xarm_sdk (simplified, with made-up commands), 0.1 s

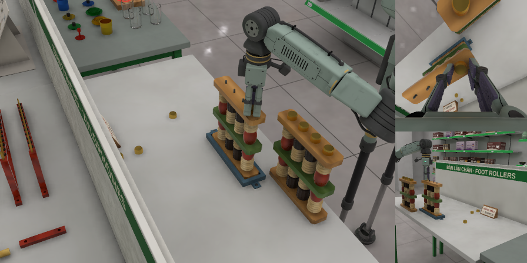R 604 -237 265, 0 0 -100, 73 69 0, 32. Base. Camera 1329 485 1021, -46 -61 -64, -80 59 0
arm.set_servo_cartesian([604.4, -237.5, 264.7, 180.0, 0.1, 133.3])
arm.set_gripper_position(228)
base.move(0.0, 0.0, 0.0)

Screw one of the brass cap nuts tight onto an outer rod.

arm.set_servo_cartesian([604.5, -237.4, 264.7, 180.0, 0.1, 154.3])
base.move(-0.2, -0.1, 0.0)
